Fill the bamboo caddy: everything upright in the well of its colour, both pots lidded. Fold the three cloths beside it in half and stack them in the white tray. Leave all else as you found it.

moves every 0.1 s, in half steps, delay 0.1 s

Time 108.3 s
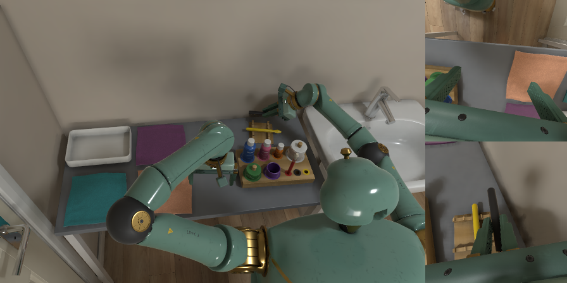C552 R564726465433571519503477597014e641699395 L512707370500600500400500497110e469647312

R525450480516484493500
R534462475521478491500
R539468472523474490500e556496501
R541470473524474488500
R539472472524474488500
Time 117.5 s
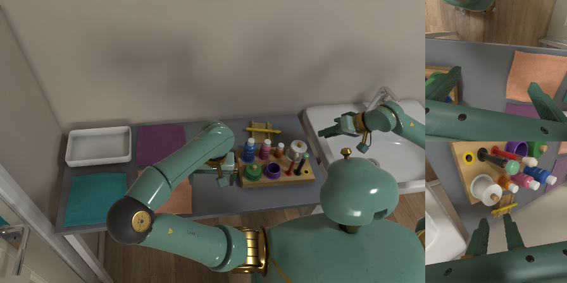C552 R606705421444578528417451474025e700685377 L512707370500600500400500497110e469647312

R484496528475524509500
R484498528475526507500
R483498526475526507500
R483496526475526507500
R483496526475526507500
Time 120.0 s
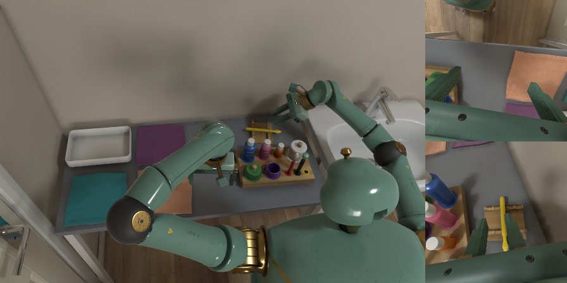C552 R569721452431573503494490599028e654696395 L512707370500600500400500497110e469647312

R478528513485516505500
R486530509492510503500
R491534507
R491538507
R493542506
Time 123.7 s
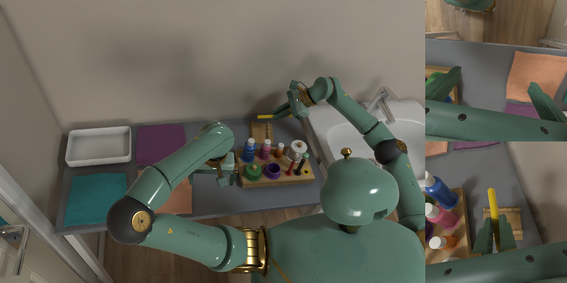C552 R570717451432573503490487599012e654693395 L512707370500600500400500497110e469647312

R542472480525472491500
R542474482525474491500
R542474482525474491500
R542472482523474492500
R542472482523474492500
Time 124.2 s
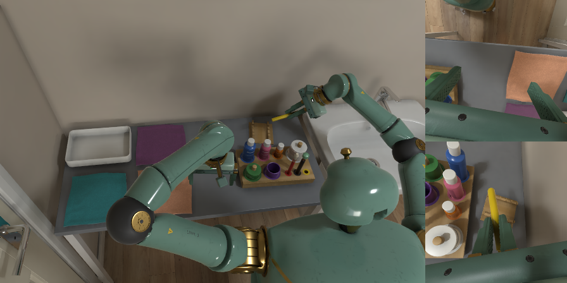C552 R582709446438578506463464586012e666688394 L512707370500600500400500497110e469647312

R542472482525474493500
R542474482525474491500
R542472482525474491500
R542472482525474491500
R539474483525474493500
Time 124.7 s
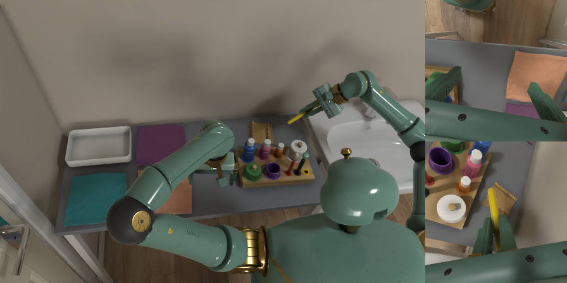C552 R592703442441580510444451566012e676683390 L512707370500600500400500497110e469647312

R535480482523474492500
R527488476525474491500
R519498473525474491500
R514504471525474493500
R510506470525472493500
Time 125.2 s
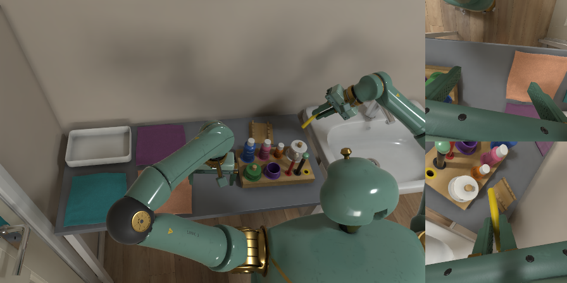C552 R602698436445582516425443534012e685680386 L512707370500600500400500497110e469647312

R509506467525472491500
R509506467523474490500
R508506469525474493500
R508508469525474493500
R508508469525474493500
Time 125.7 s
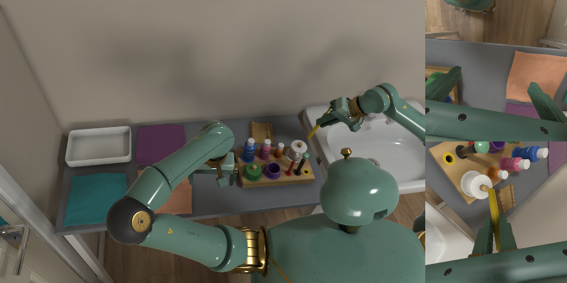C552 R604700428446581522417445501012e693681382 L512707370500600500400500497110e469647312

R508506469525474493500
R508506469525474493500
R508506469525474491500
R508506469525474491500
R509506467525474493500
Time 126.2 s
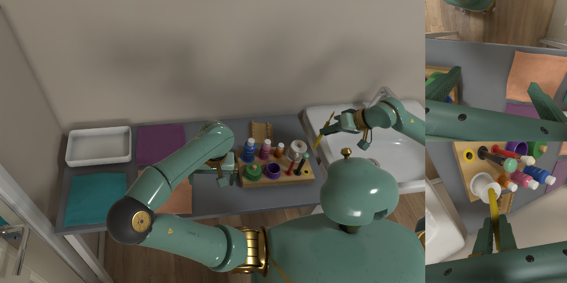C552 R606702421446579528416453472012e699683377 L512707370500600500400500497110e469647312

R509506467525474493500
R508506469525474493500
R506506468525474493500
R506506468525474491500
R506508470525474491500
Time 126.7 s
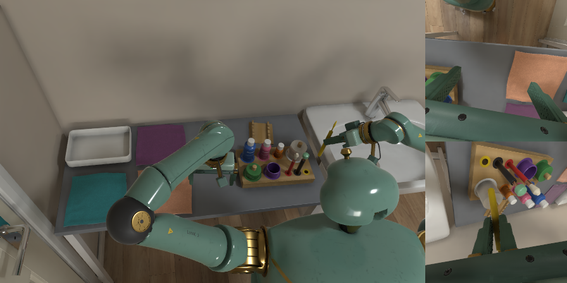C552 R608704413445576534424470443012e705684372 L512707370500600500400500497110e469647312

R502512473523476492500
R496520479520478493500
R488528487519480495500
R480534492517482496500
R477538493515482495500
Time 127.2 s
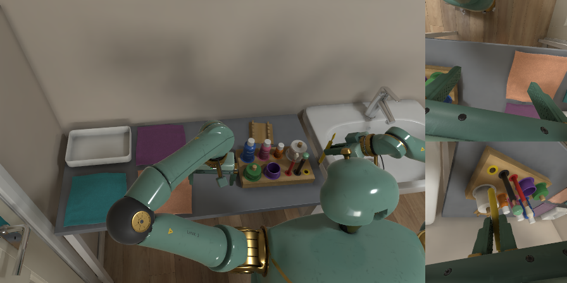C552 R608709406442572538439492422012e709687369 L512707370500600500400500497110e469647312

R478534496512488496500
R484528498507494499500
R486524499
R487524499500498500500
R488522502
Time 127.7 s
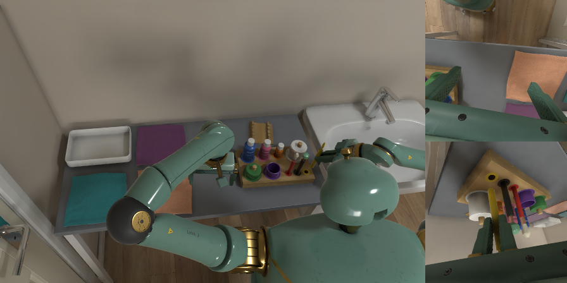C552 R603718406440570538446500416012e707691372 L512707370500600500400500497110e469647312

R491518501
R494510500
hold
hold
hold
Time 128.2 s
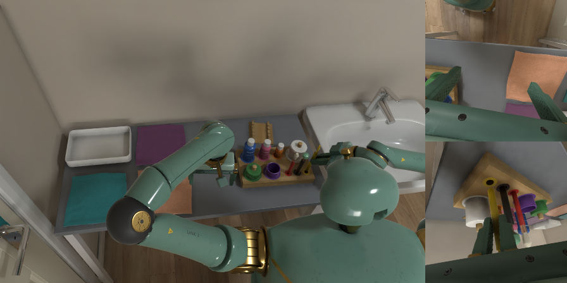C552 R601722406440571538447500415012e705693374 L512707370500600500400500497110e469647312

R501506496
R501514496
R501516496
R501516498
R501516498
R501516498
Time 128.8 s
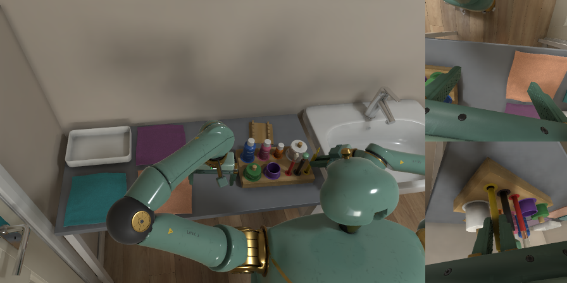C552 R601726406440571538447500416012e705695373 L512707370500600500400500497110e469647312

R500516500
R498516499
R498514499
R501512498
R501508498
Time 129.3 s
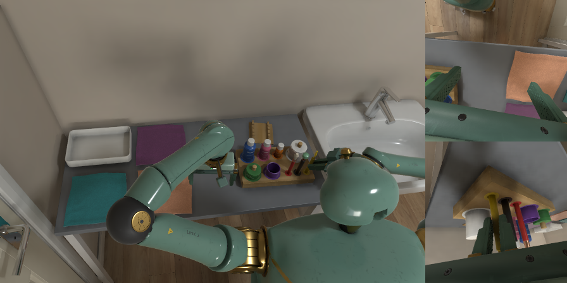C552 R601730406440571538446500416012e705697373 L512707370500600500400500497110e469647312

hold
hold
hold
R500498500502500501513
hold
hold
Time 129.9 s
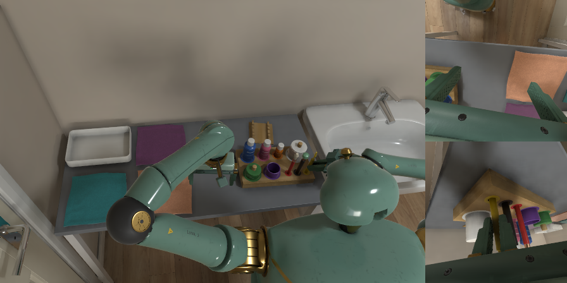C552 R601731406440570538446501416023e706698373 L512707370500600500400500497110e469647312

hold
hold
hold
hold
hold
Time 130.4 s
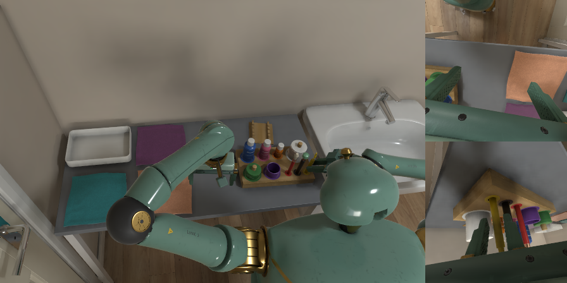C552 R601731406440570539446501416025e706698373 L512707370500600500400500497110e469647312

hold
R506492496
R512486492
R518478488
R524472484
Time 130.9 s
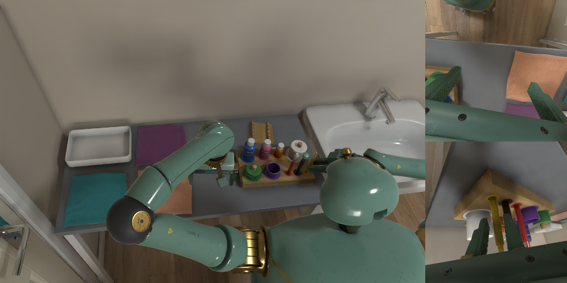C552 R602730405440570539446501416025e707697372 L512707370500600500400500497110e469647312

R524468484
R522468483499500497503
R518468481497502497500
R517466479496506494505
R514458475491512490500
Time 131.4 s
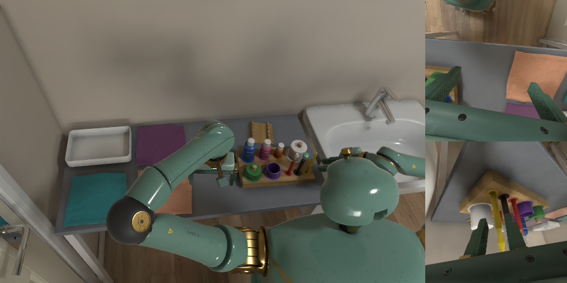C552 R608722401441571538446501416028e711693367 L512707370500600500400500497110e469647312

R510452470486516486507
R509446467483518483500
R508444464484520481505
R508444464484520481500
R507446466483518483504
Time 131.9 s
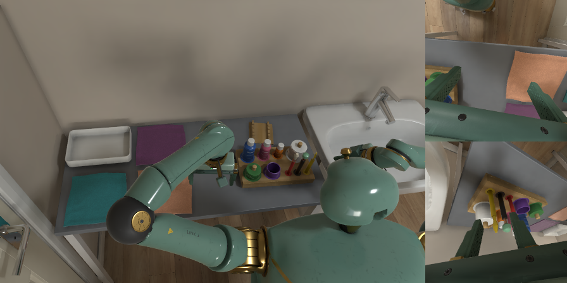C552 R611709393456582537434499425044e706679369 L512707370500600500400500497110e469647312

R506454470486516486500
R506462474490512487500
R505472483493508491500
R503480488494506493500
R500490494
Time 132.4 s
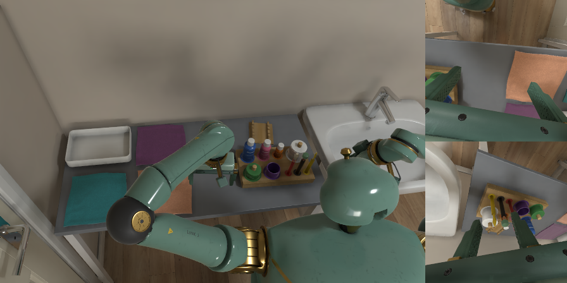C552 R613698385472590532425500434048e699666371 L512707370500600500400500497110e469647312

hold
hold
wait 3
B502501502
B506503508
B510505514
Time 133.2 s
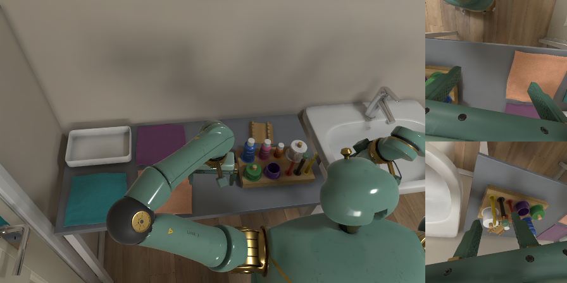C552 R613697385473591532424500435048e698664371 L511707370500600500400500497110e469647312

B514507519
B517509523
B520511527
B522513530
B523514532
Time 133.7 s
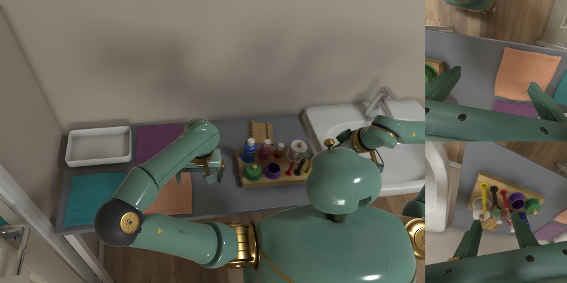C552 R601697394471591529429500429048e687664387 L501707372500600500401500490110e463647310

B524514532
B524513532
B523513531
B521512529
B519511526
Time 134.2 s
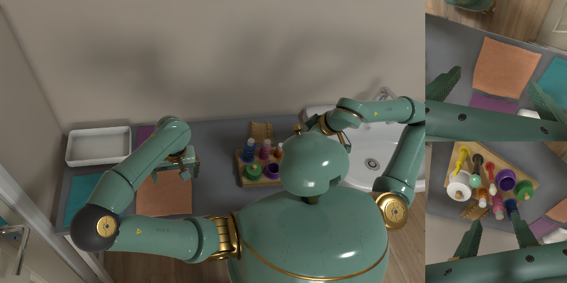C552 R579697407468591526438500421048e666664409 L483707373500600500402500478110e453647307

B516509522
B513507517
B509504512
B504502506
R503498497
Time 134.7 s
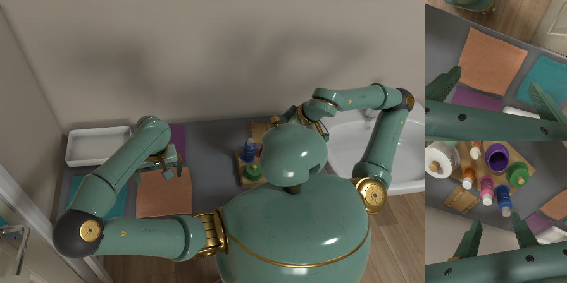C552 R565697413466591523444500417048e651664422 L471707372500600500404500471110e447647304

hold
hold
hold
hold
L506506502500502500495
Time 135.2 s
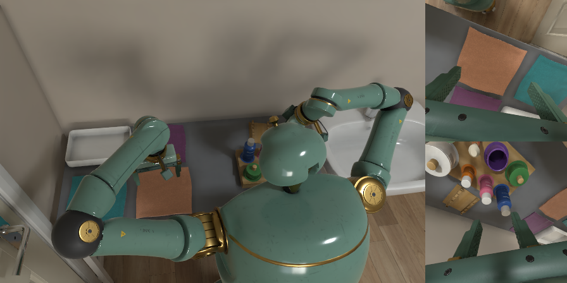C552 R565697413466591523444500417048e651664423 L471707372500600500404500471110e446647304

L512516507500502500485
L518526514500504500500
L526532517500506500485
L530542521500508500500
L535550525503510499484
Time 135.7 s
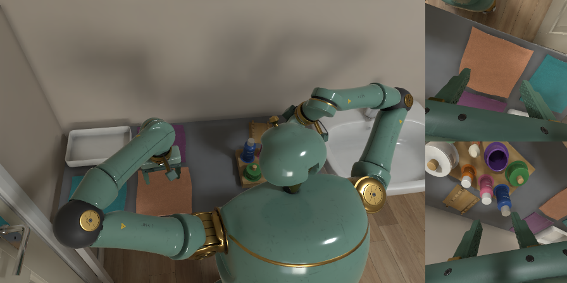C552 R565697413466591523444500417048e651664422 L474712374500600500404500473082e446646310

L540554529503510499500
L542556530503510499486
L541554527500510500500e499502577
L535550525501508498492e490518574
L527544519503506499500e490520558
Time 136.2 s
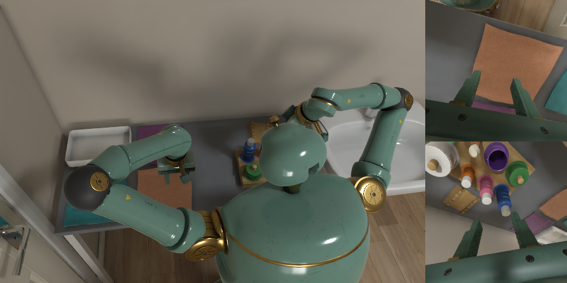C552 R565697413466591523444500417048e651664422 L485727382499600499402499483050e446644329

L518536514503506499500e496514543
L512532507e491520533
L507530505e483528526
L504532501e487526523
L503532499
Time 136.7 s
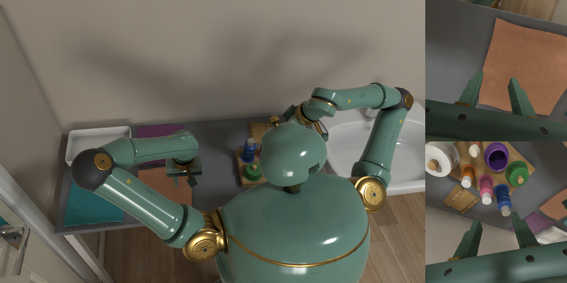C552 R565697413466591523444500417048e651664422 L490737386500600500401500487042e444649341

L501526498
L501520498
hold
L501504498
L500500500
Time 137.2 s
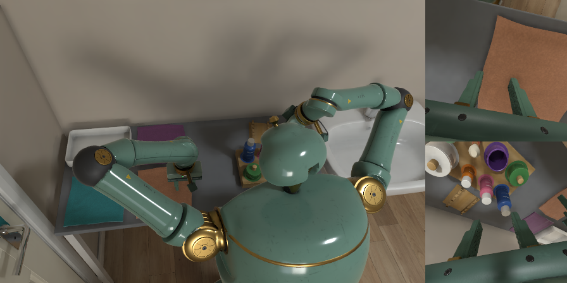C552 R565697413466591523444500417048e651664422 L490744385500600500401500487042e443652345

hold
L500498500
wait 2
L500496500
hold
L501498498
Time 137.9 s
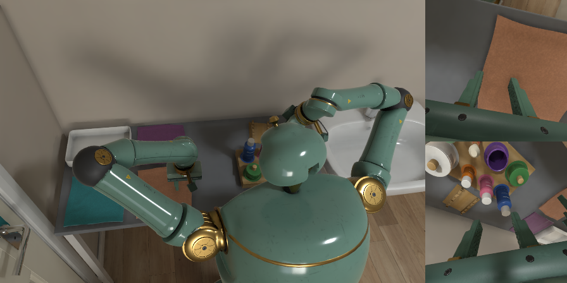C552 R565697413466591523444500417048e651664422 L490744386500600500401500487042e443652345

hold
hold
L500506500
L500510500
L500512500
L501512498
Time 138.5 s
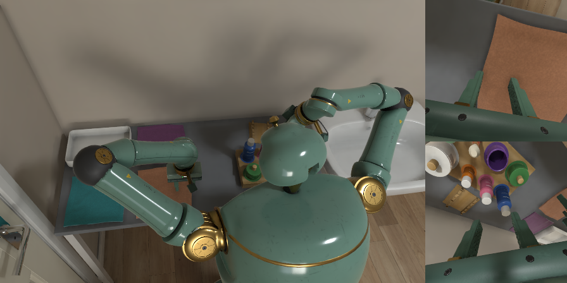C552 R565697413466591523444500417048e651664422 L490745386500600500401500486042e443652346

L501512498
L501512498
hold
hold
hold
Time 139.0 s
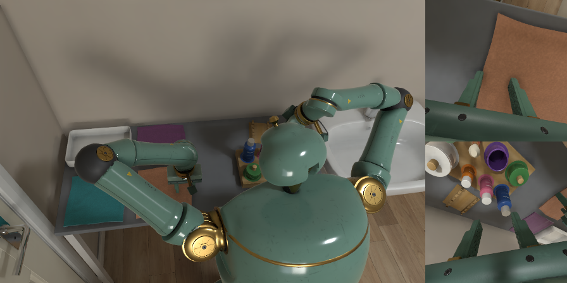C552 R565697413466591523444500417048e651664422 L490748386500600500401500487042e443653348

L500502500
L500506500
hold
L501502498
hold
hold
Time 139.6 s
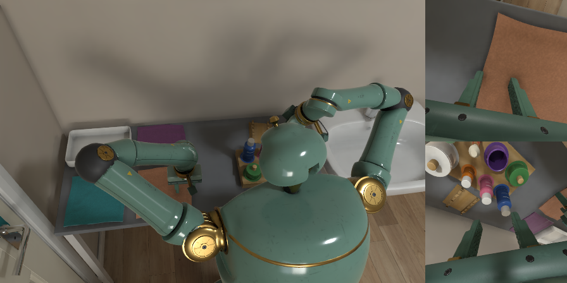C552 R565697413466591523444500417048e651664422 L490749386500600500401500486042e443653348

L501502498500500500494
hold
hold
hold
L500502500500500500495
hold
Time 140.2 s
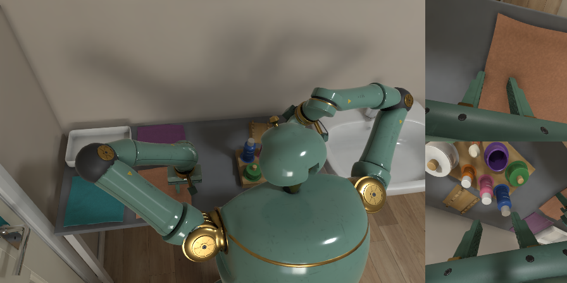C552 R565697413466591523444500417048e651664422 L490749386499600500401499486032e443653348

L501500498501500498494
hold
L500502500500500500500
hold
L501502498500500500495
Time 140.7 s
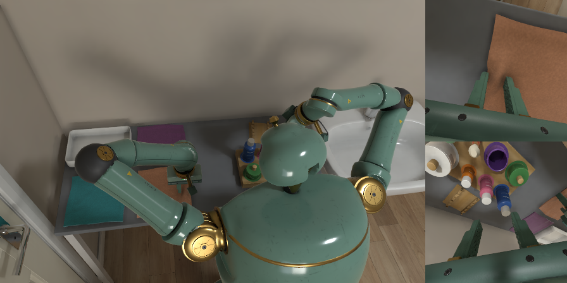C552 R565697413466591523444500417048e651664422 L490749386500600500401500486026e443654348

hold
hold
hold
L501502498500500500494
hold
hold
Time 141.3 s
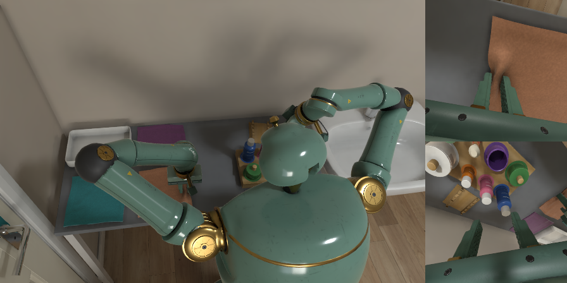C552 R565697413466591523444500417048e651664422 L490749386500600500401500486016e443653348

hold
L500502500500500500495
hold
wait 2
L501500498500500500496
hold
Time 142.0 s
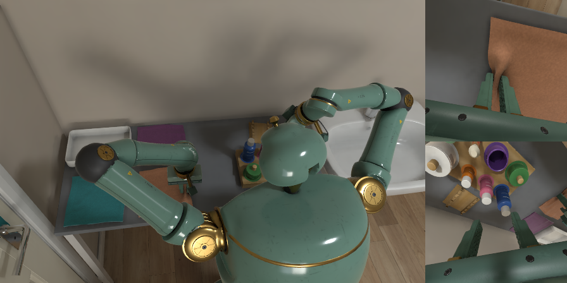C552 R565697413466591523444500417048e651664422 L490749386499600500401499486012e443653348

hold
hold
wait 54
L498492499499500497500
L496482499500500496500
L494472498501500496500e485504466
